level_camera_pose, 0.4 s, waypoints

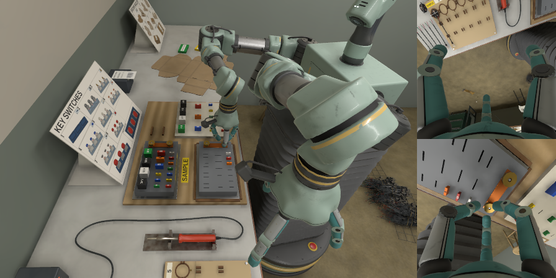R 83 665 680, 0 100 0, -2 0 100, 26, tips 0 -21 147, 18 11 146, -18 11 146. L 148 401 202, 0 100 0, -21 0 98, 142, tips 0 82 147, 71 -41 147, -71 -41 147. Base. Camera 754, 3 70 72, 100 -4 0
R521666420500600500498500600026t500500500i500500500m500500500 L537600300500600500479500598142t500500500i500500500m500500500 B500500500

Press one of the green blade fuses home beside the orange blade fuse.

R514666452500600500498500600028t500499500i502500501m499500500 L537600301500600500479500598142
